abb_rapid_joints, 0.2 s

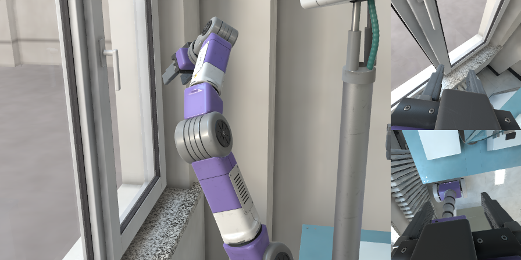R joints -1 26 20 66 -28 96 19, 484 -173 526, 0 0 -100, 0 -100 0, 94. L joints -23 -8 -12 73 -64 82 33, 380 448 750, 48 63 -62, 69 -70 -17, 45. Torso joints 415. Camera -1061 52 1153, 91 22 -35, 22 -97 -3
T_ROB_R: MoveAbsJ [-1.4,26.1,20.0,66.1,-27.5,95.9,18.8], vmax, fine, tool0;
T_ROB_R: g_MoveTo 94.0;
T_ROB_L: MoveAbsJ [-23.1,-8.1,-12.4,72.9,-63.6,81.7,33.2], vmax, fine, tool0;
T_ROB_L: g_MoveTo 45.5;
Set_torso [415.2];

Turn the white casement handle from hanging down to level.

T_ROB_R: MoveAbsJ [-1.4,26.2,20.0,66.0,-27.6,95.9,18.8], vmax, fine, tool0;
T_ROB_L: MoveAbsJ [-20.0,-7.8,-15.0,73.2,-68.7,73.7,38.4], vmax, fine, tool0;
